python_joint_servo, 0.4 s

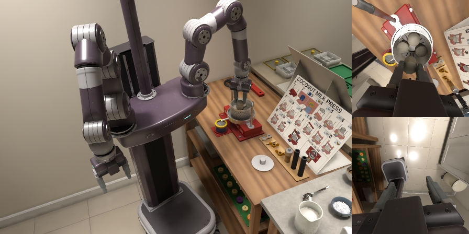R joints 31 -11 33 120 1 37 -31, 281 -319 1098, 1 0 -100, -1 -100 0, 78. L joints 85 10 51 110 1 10 34, 85 450 946, 0 0 -100, 87 49 0, 34. Torso joints 802. Base. Camera 931 -422 1831, -68 38 -63, 56 82 -11
right.servo_j([0.540, -0.189, 0.580, 2.094, 0.009, 0.650, -0.541])
right.gripper.move(0.078)
left.servo_j([1.480, 0.167, 0.887, 1.916, 0.018, 0.172, 0.589])
left.gripper.move(0.034)
torso.move(0.802)
base.move(0.000, 0.000, 0.000)

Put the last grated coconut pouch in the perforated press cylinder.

right.servo_j([0.541, -0.188, 0.580, 2.094, 0.009, 0.649, -0.543])
left.servo_j([1.475, 0.306, 0.961, 1.816, 0.049, 0.058, 0.563])
left.gripper.move(0.030)
